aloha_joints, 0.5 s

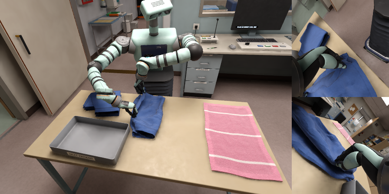R joints 80 48 -59 66 142 -74 -45, 624 -112 49, 1 21 -98, 7 98 21, 0, tips 10 34 104, 18 39 104, 4 42 105. L joints 111 28 -87 98 119 -75 17, 411 -71 56, 4 41 -91, 10 91 41, 0, tips 13 -35 106, 18 -46 107, 4 -45 105. Torso joints 157. Base. Camera 1256 21 653, -80 -7 -60, -5 100 -5
[1.935, 0.481, -1.520, 1.719, 2.077, -1.306, 0.302, 0.00, 0.013, -0.035, 0.106, 0.018, -0.046, 0.107, 0.004, -0.045, 0.105, 1.396, 0.838, -1.026, 1.146, 2.480, -1.289, -0.778, 0.00, 0.010, 0.034, 0.104, 0.018, 0.039, 0.104, 0.004, 0.042, 0.105, 0.157, 0.000, 0.000, 0.000]

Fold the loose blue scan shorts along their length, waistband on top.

[1.943, 0.543, -1.546, 1.754, 2.076, -1.278, 0.314, 0.00, 0.021, -0.083, 0.073, 0.014, -0.014, 0.086, 0.004, -0.030, 0.096, 1.447, 0.728, -1.028, 1.015, 2.494, -1.348, -0.803, 0.00, 0.020, 0.073, 0.076, 0.014, 0.013, 0.086, 0.005, 0.027, 0.096, 0.157, -0.006, 0.002, -0.050]
